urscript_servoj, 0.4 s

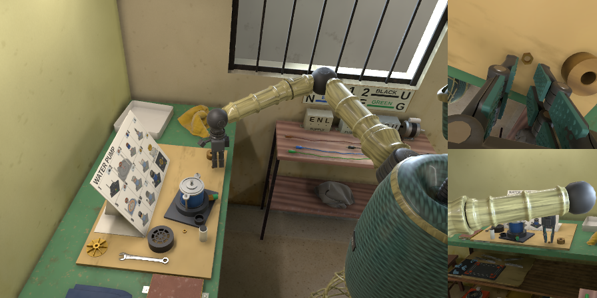R joints 103 61 67 102 95 80 21, 722 -400 52, -5 -2 -100, 30 -95 0, 23. Torso joints 628. Base. Camera 474 679 1065, 16 -75 -65, -97 -24 5
servoj([1.8007, 1.0717, 1.1674, 1.7810, 1.6533, 1.3985, 0.3722])
rq_move(203)
set_torso([0.628])
set_base([0.000, 0.000, 0.0000])

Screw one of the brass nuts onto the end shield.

servoj([1.7855, 1.0671, 1.1574, 1.7752, 1.6426, 1.3770, 0.3727])
set_base([0.000, 0.000, 0.0004])
